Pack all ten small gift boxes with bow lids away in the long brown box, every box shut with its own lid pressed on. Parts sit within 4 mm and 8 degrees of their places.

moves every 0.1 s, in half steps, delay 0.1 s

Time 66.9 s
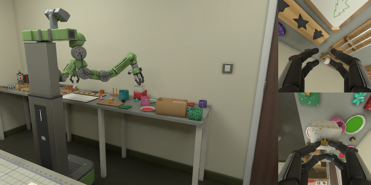C513 R510570685535593488534499594019t518483646i518518646m482505641r482495641e427551666 L310592830490593536404500473030t518523647i518477646m482477646r482523646e303565739

B489442500
B488439500
B486435500
B486433500
B486432500
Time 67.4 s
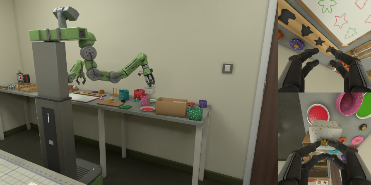C513 R534571666535593488534499594019t518483646i518518646m482505641r482495641e451551646 L334593811490593536404500473030t518523647i518477646m482477646r482523646e327565719

B486431499
B486431500
B486431500
B486432500
B486433499
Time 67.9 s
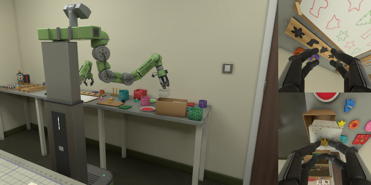C513 R563571643535593488534499594019t518483646i518518646m482505641r482495641e480551623 L363592788490593536404500473030t518523647i518477646m482477646r482523646e356565696

B487436500
B488438500
B488441500
B489445500
B489450500
